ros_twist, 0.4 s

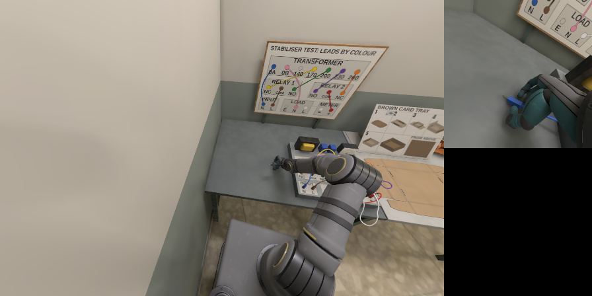R 576 3 3, 1 28 -96, 100 -5 0, 12, tips 14 22 90, 14 57 91, 5 37 62. Base. Camera 14 178 764, 62 17 -77, 26 -97 0

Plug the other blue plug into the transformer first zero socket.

twist: {linear: {x: 0.000, y: 0.000, z: 0.000}, angular: {x: 0.00, y: 0.00, z: 0.00}}
gripper: {position: 0.005}
thumb: {thumb_x: 0.002, thumb_y: 0.013, thumb_z: 0.000}
index: {index_x: 0.004, index_y: -0.015, index_z: 0.000}
middle: {middle_x: 0.000, middle_y: 0.000, middle_z: 0.000}
cmd_vel: {linear: {x: 0.000, y: 0.000}, angular: {z: 0.000}}
